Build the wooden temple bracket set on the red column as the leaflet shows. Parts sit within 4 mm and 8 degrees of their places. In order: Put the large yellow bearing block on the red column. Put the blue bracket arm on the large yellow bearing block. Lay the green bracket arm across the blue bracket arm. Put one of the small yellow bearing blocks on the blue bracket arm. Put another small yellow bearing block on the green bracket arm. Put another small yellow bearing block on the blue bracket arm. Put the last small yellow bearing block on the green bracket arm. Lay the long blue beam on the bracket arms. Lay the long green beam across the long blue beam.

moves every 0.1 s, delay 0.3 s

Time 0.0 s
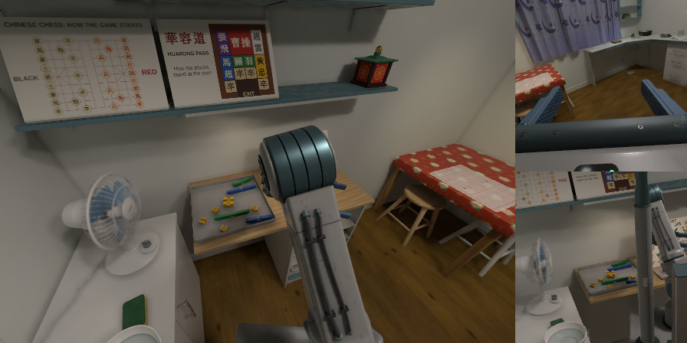C537 R575607357597507476476505403110e518539311

hold
R499501503500499500500
R496507513498495502500
R490516530496487505500
R481528550493478508500e498509513
R468541567490470511500e499513519
R452553579487463514500e499516523
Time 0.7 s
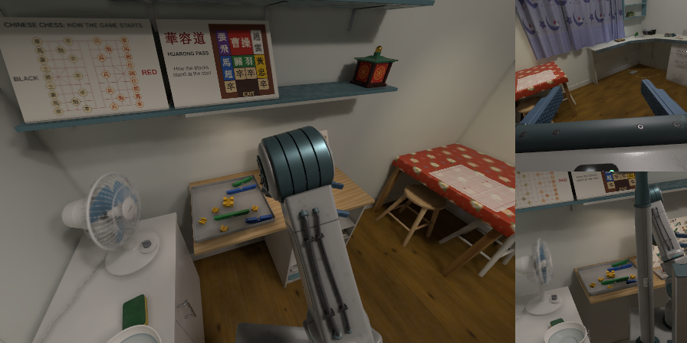C537 R574609361598508481481503402110e518540312

R432562585484457516500e499519524
R412568582482453517500e501522526
R394570573481450518500e503523526
R382566558482449518500e505523525
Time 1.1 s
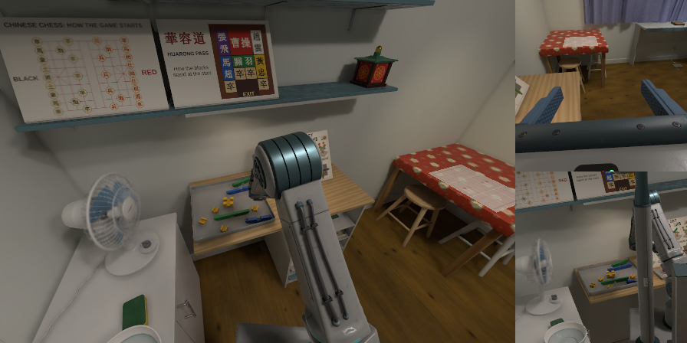C537 R558627390594525522526488404110e516545320

R378555541485451518500e507522524
R383542525488455517500e508520521
R396528513491460515500e509518518
R415517504494467513500e509515514
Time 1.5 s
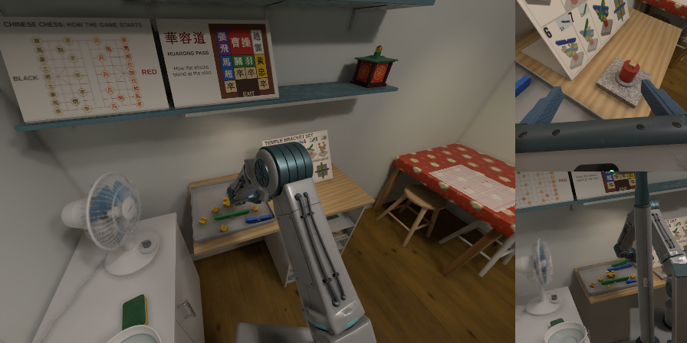C537 R514655418552556564584481449110e517555331

R438508500496476510500e508511511
R462503499498485506500e506507507
R482500500499493503500
hold
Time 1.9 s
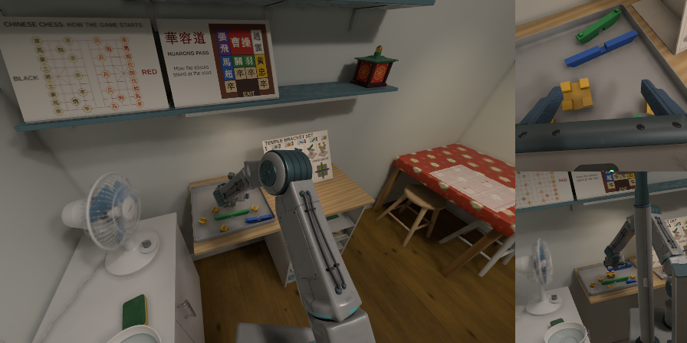C537 R474666423504570571600496499110e519563339

hold
hold
hold
R500507502500500500460
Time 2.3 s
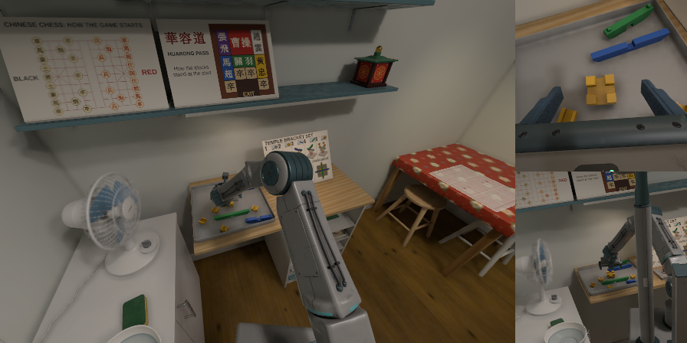C537 R467666423495571570600500508110e521565340

R499516505
R499525508
R498528508
R499525505
R500518503500499500500
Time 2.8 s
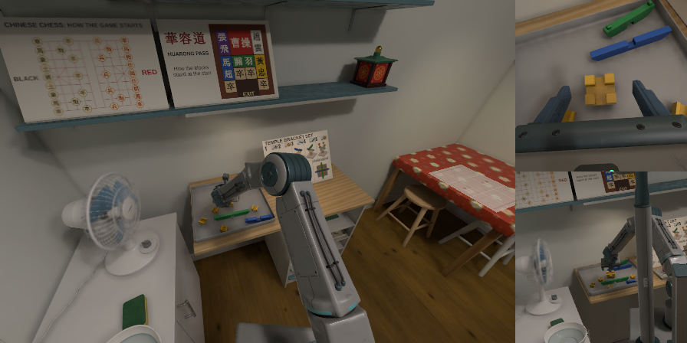C537 R467668423495571570600500508086e520568342

R500511501
R500506500
hold
hold
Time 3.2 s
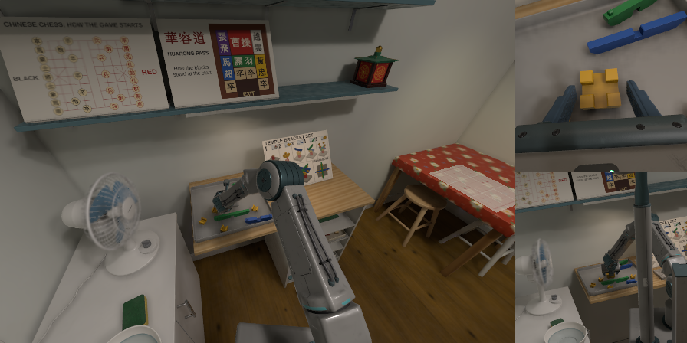C537 R467679426494571570600500508070e518575346

R501500500500500500474
hold
hold
hold
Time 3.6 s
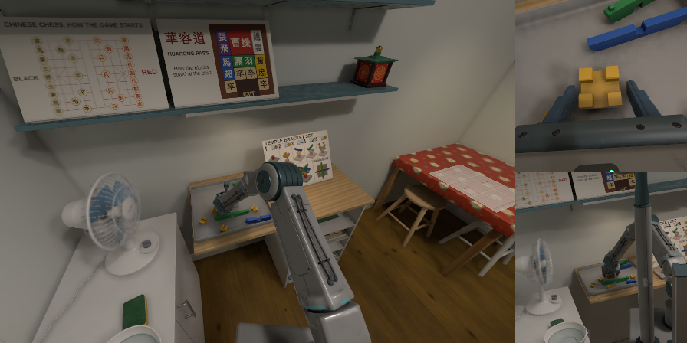C537 R467681426494571570600500509070e518577346

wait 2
R504493500499500500490
R510485500
R521479499498499500500
R531478498496498500500e526475492
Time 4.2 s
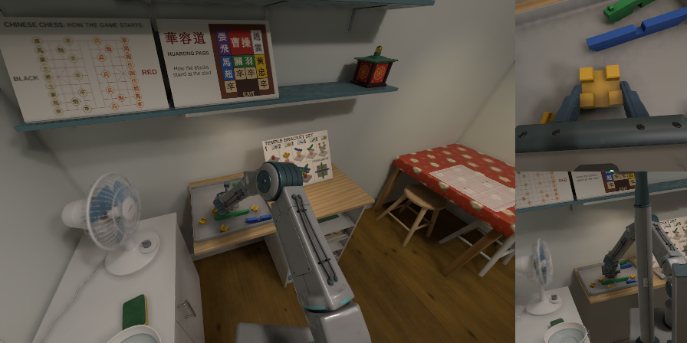C537 R467681426494571570600500509051e518577346

R540478499495497500500
R545479499495496500500
R548480499496496499500
R549482498497496499500
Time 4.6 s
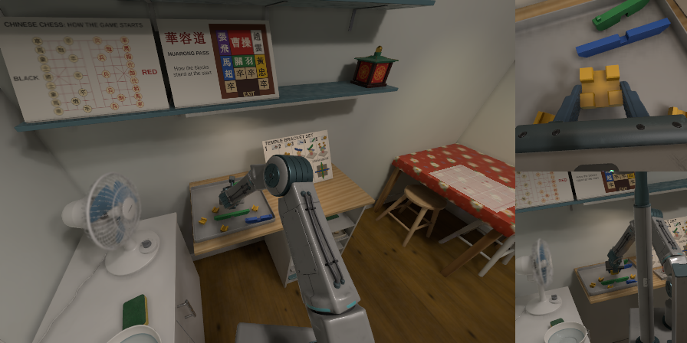C537 R473675426494573568600500510051e524569344

R550484498498496500500
R551485498498496500500
R551486499499496500500e527485487
R551487499500497500500e529488488
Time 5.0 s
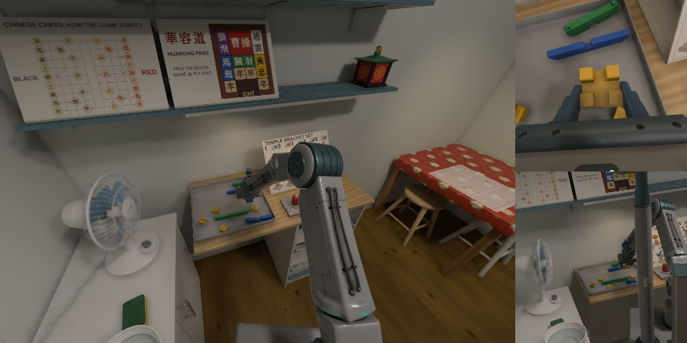C537 R494665425490577563599500516051e536558338

R551489498501497500500
R551490498502496500500
R552492499502496501500
R552494499503496501500
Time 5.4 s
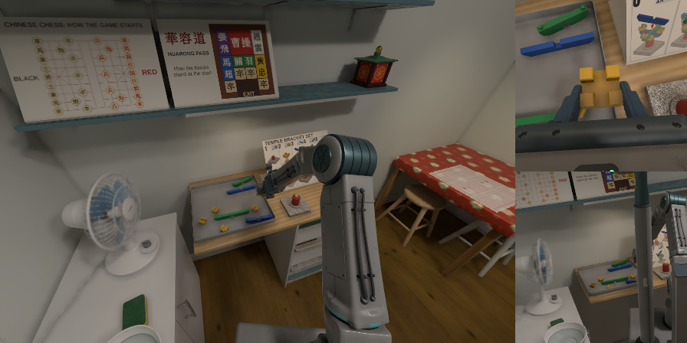C537 R515660425487578561598500521051e548551332

R549497499504496501500
R545500499505497501500
R535505499504497502500
R525509499503498501500
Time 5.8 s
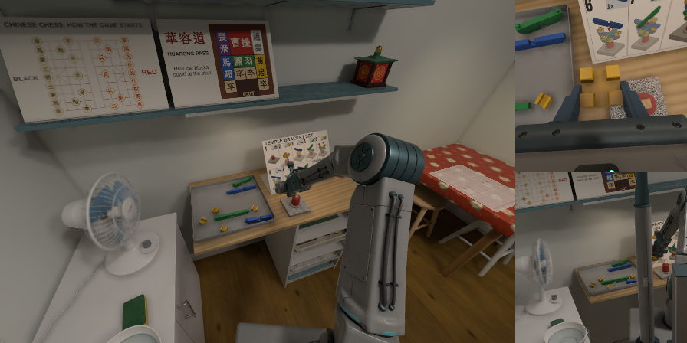C537 R534656424483576562597500526051e567550327

R513509500
R505508500501500500500
hold
R500502500
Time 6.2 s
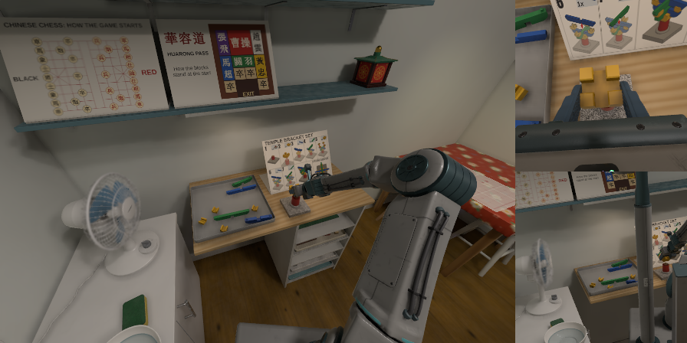C537 R551657423479572566595500531051e588557323

hold
hold
R499501499
R498502499500500501500
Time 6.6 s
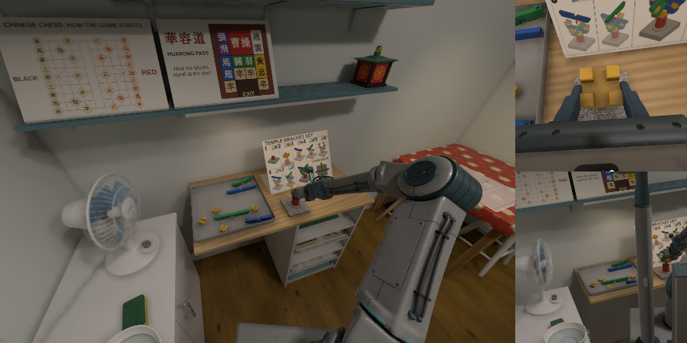C537 R553660423479572566595500531051e591560323

R498504499501500501500
R499505499
R500506499
R499505500
R500506500
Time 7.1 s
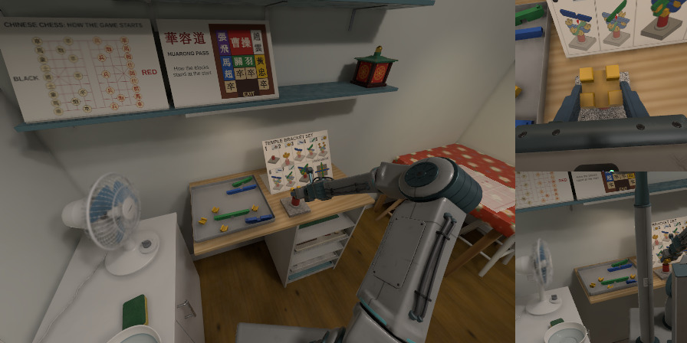C537 R553661423478571567595500531051e593562323

R500505500
R500503500
hold
hold
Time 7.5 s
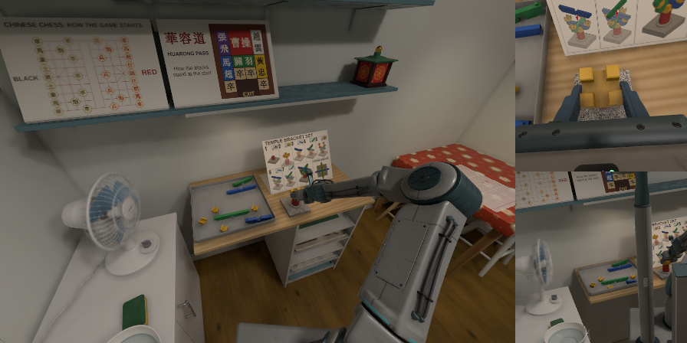C537 R552663423478571567595500531051e596565324

R500500500500500500511
hold
hold
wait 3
R500498500
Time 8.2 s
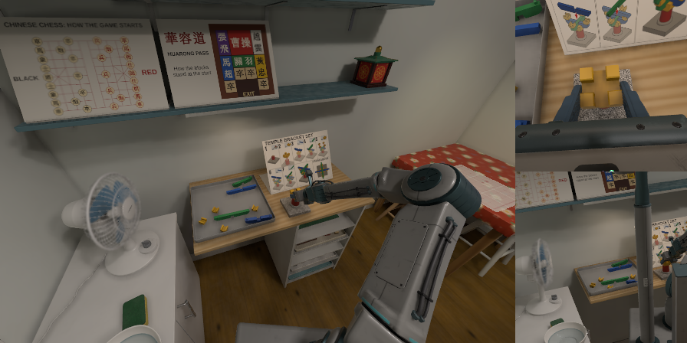C537 R552664423478571567595500531051e596566324

R500490500
R500480499
R498469499500502500500
R495465498500505500461
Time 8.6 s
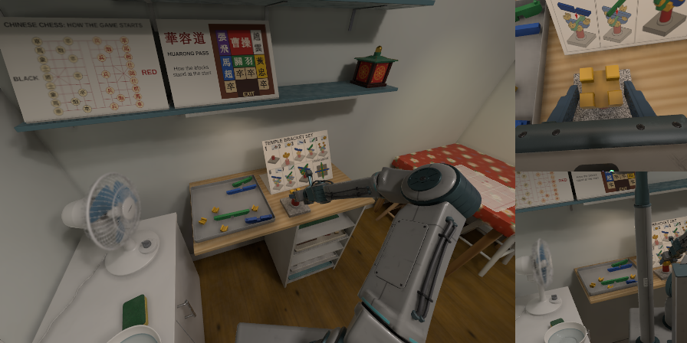C537 R552664423478571567595500531062e596565324

R491472496499511500500
R488484494499516500500
R486494493499518499500
R486499493499519499500
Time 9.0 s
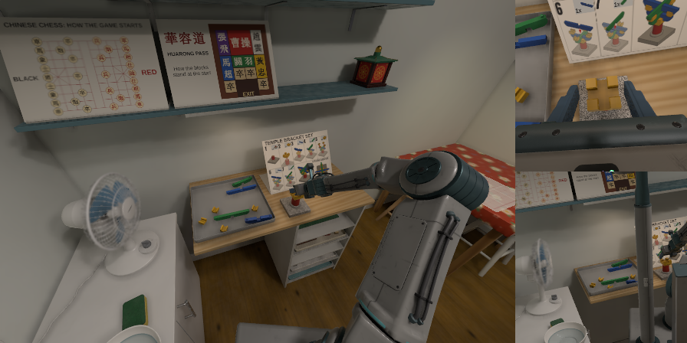C537 R552653423480571568596500528053e587555320

R486503493499519500500
R486505493500519500500
R486507492500518500500
R486508492499518500500
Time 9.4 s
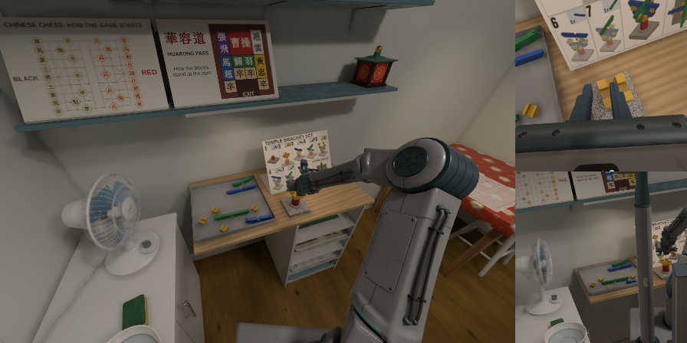C537 R546649420498572570600500503023e578549320

R486509492499519500500e482508516
R486509492499519500500e482510518
R486510492499519500500e481511518
R486510492499519500500e479512518
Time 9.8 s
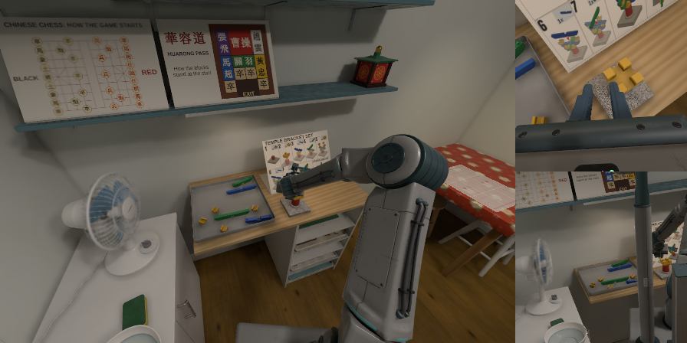C537 R541651417514572568598500480023e570550325

R486512492499519500500e479514518
R486512492500518500500e479515518
R486512491500518500500
R486512491499519500500
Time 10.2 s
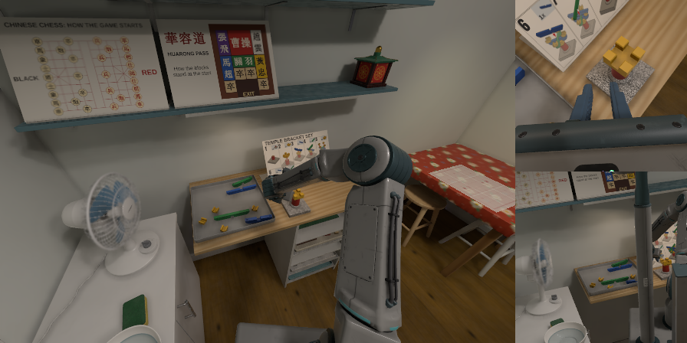C537 R536655414532573561589500454023e562554333

R486513491499519500500
R486513492499519500500
R486513491500518500500
R486514491500518501500
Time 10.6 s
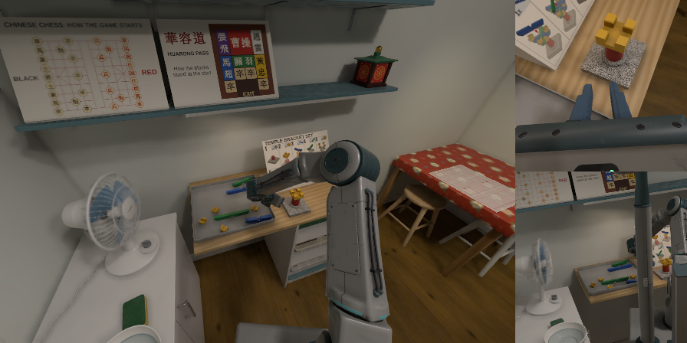C537 R529660410548573548571500429023e553561340

R486514491500519501500e483523514
R486514491499518500500
R487513492499516500500
R489511494500514501500
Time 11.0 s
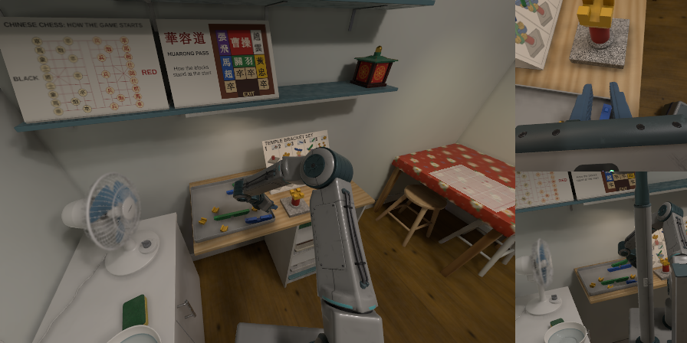C537 R524665406558574535552500415023e545568346

R492508495500511501500
R496505497500507500500
R498502499
hold
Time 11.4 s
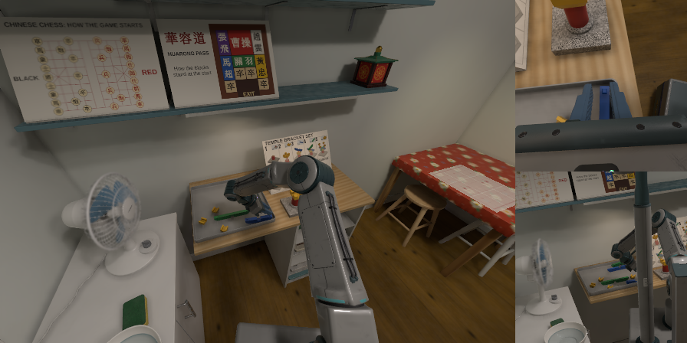C537 R518671403564574517527499404023e538577350

hold
R500500500
hold
R500501499
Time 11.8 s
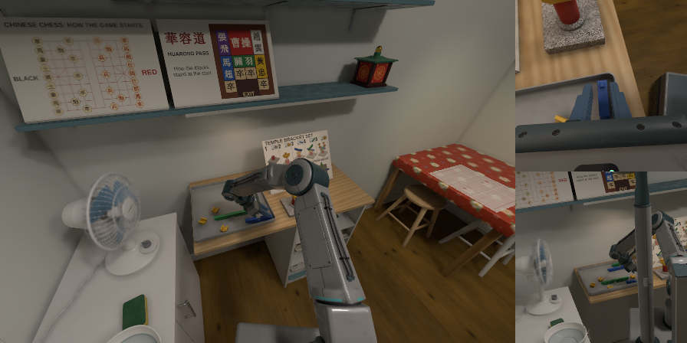C537 R516673402565574513521499402023e536579351

R500504499
R499506500
R499506500
R499506500
R500506500500500501500
R500505500
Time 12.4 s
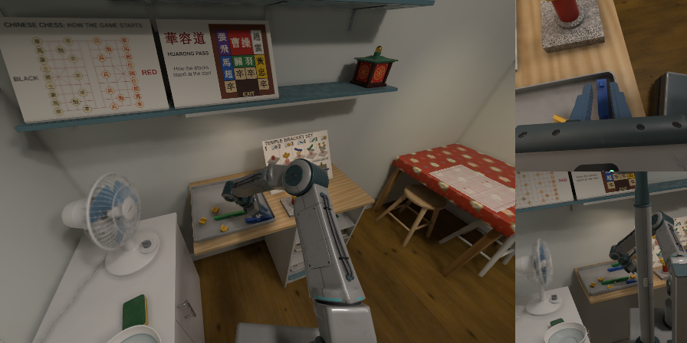C537 R516674402565574513521499402023e536580351

R500505500
R500506500
R500506500
R500506500
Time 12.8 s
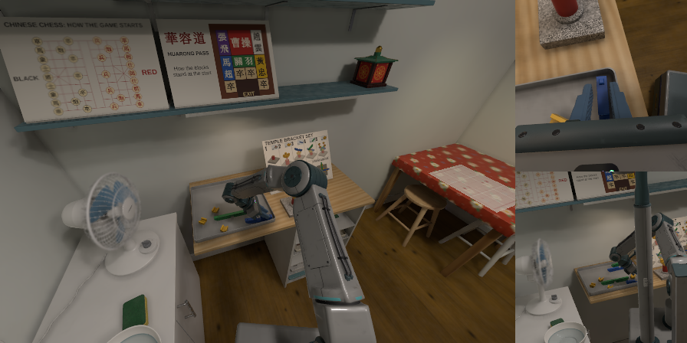C537 R516676402565575513521499402023e536581352

R500506500
R500506500
R500504500
hold
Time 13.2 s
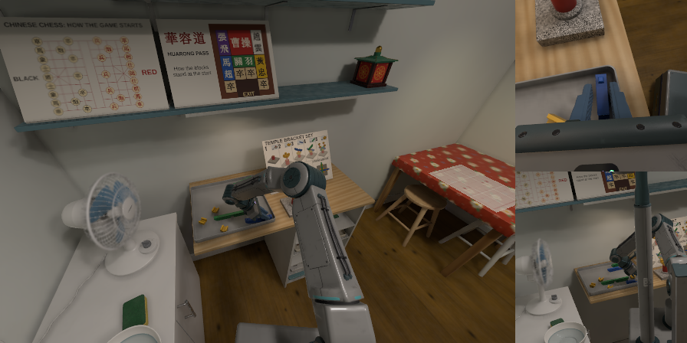C537 R516679402565575513521499402023e535583353

hold
R500499500500500500486
hold
hold
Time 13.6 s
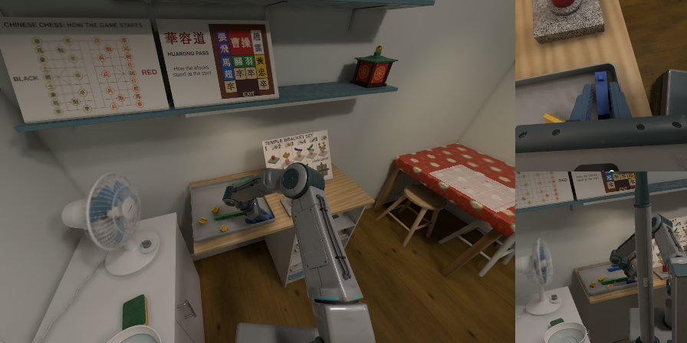C537 R516681402565575513521499402023e535584353

hold
R500500499
R500500499500500500494
R500500500
hold
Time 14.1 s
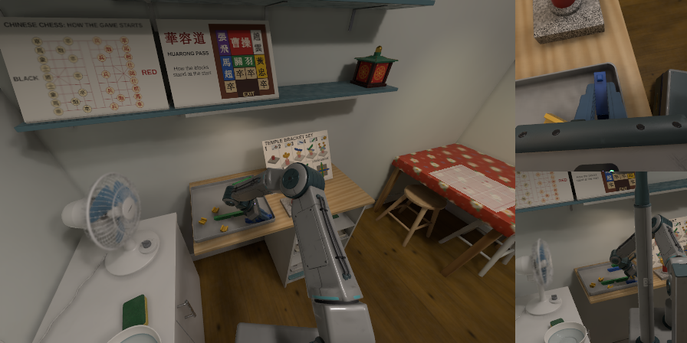C537 R516681402565575513521499402015e535584353

hold
R501492500e504497499
R503483501e507491497
R508473504e510484494
R515468508500499500500e513479492
R523465512500498500500e517477490
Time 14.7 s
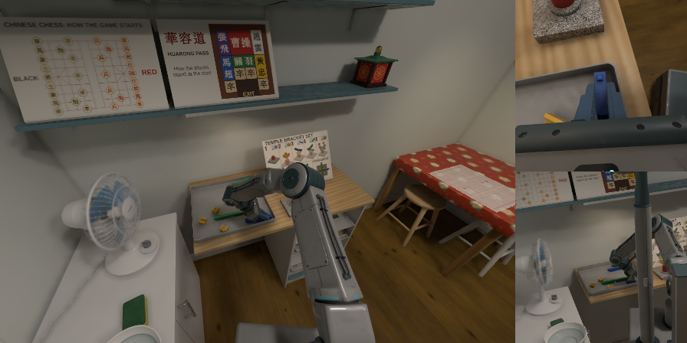C537 R516680402565575513521499402015e535583353

R529465515500498499500e520479490
R533469517500498499500
R536472519500498500500
R539476520501497500500
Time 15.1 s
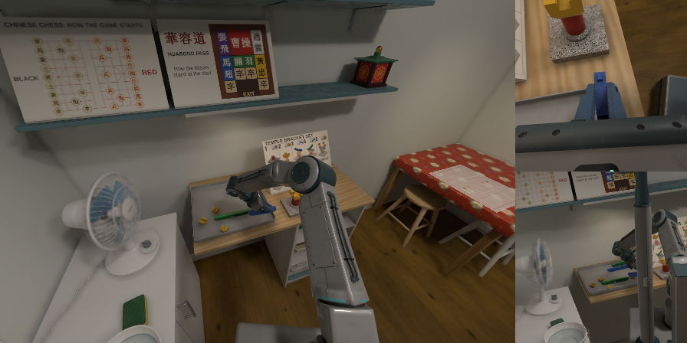C537 R520669404565575514522500402015e541575350

R540478521501497500500
R541482521500497499500
R541485522500497500500e522498496
R540491521500497500500e522502498
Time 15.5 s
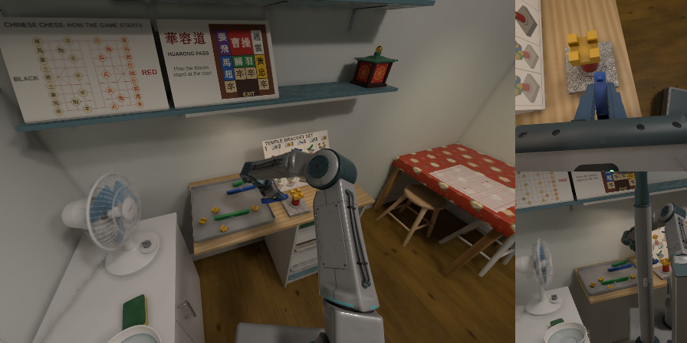C537 R536655413564575517526500403015e550568346

R537497519501497500500e518504499
R529505515
R519510510
R510511505500499500500
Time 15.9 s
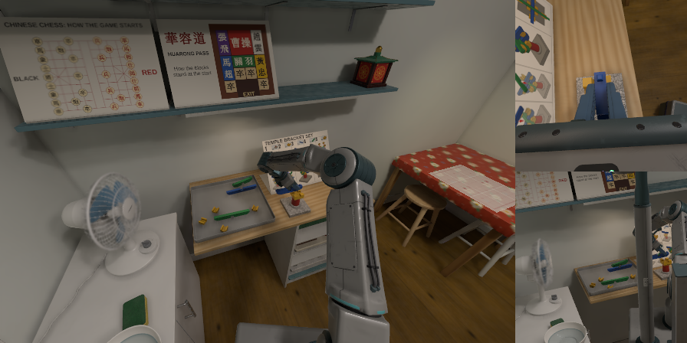C537 R553649422563575519530500404015e558567344

R504508502
R501504500
hold
hold
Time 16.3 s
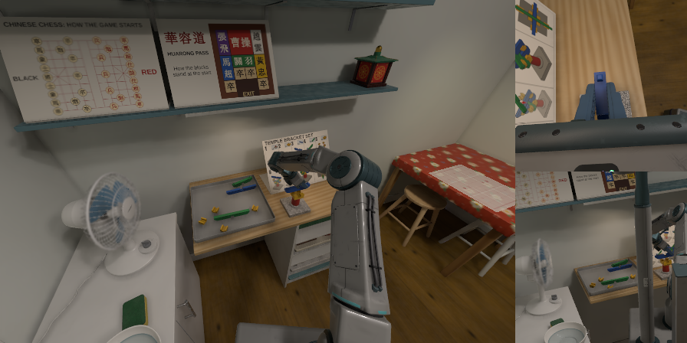C537 R562652426563575521532500405015e562570344

hold
R500501500
R500504500499501500500
R500506500499501501500
R500506500
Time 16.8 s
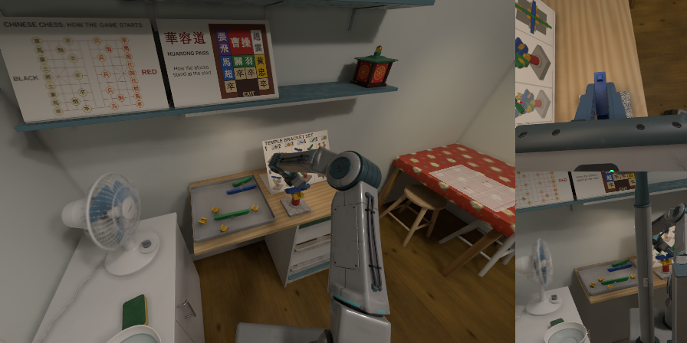C537 R563653426563575521532500405015e562570345

R501505499
R500506499
R500506500
R500506500
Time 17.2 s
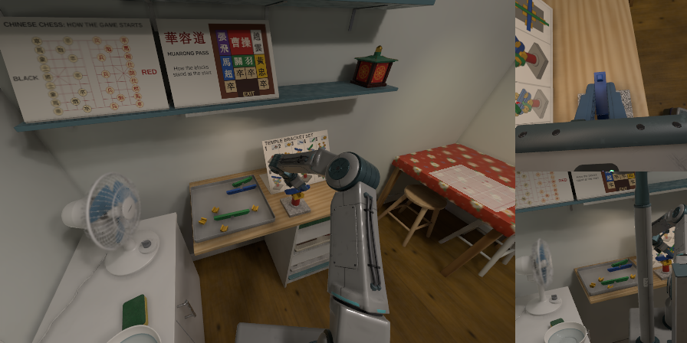C537 R563655427563575520531499405015e562571345

R500505500
R500504500
hold
hold
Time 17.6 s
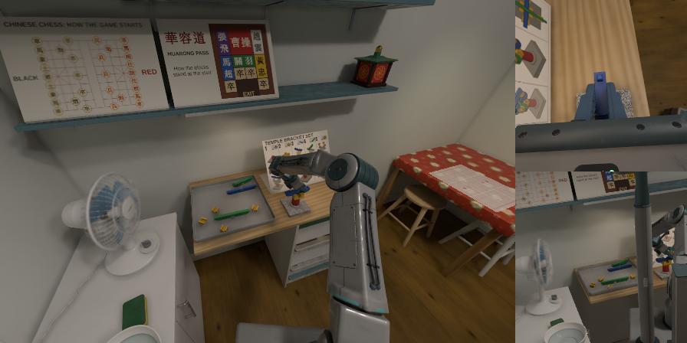C537 R563658426563575520531499405015e562572346

R500500500500500500511
hold
hold
hold
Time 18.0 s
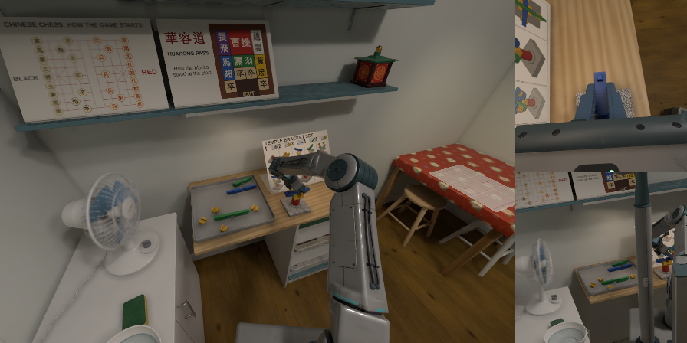C537 R563659426563575520531499405016e562573346

R500498500
R500492500
R499484500
R491477500499499501500e499491495
R479474500499498501510e494490496
R465479499499497501500e486493499
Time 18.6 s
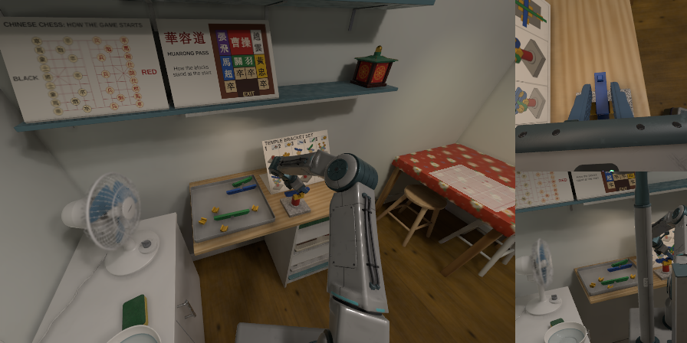C537 R563658426563575520531499405026e562572346

R453489499499496502500e480498502
R448499499499496502500e477504505
R448503500499495502500e476506507
R448507499499495502500e475509508
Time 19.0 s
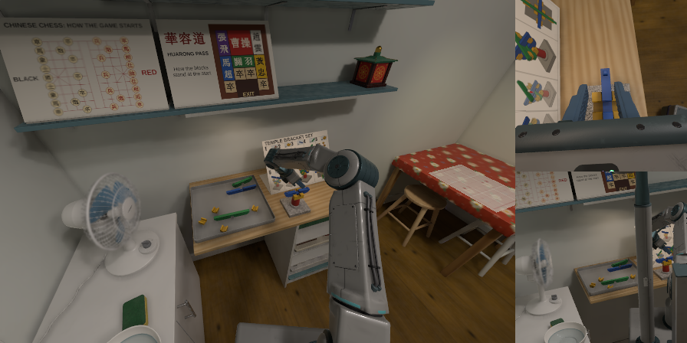C537 R554648426561576521534499406036e559569345

R449508499499495502500e474511508
R449511499499496502500e473513507
R449511499499496502500e472515507
R448512499499495503500
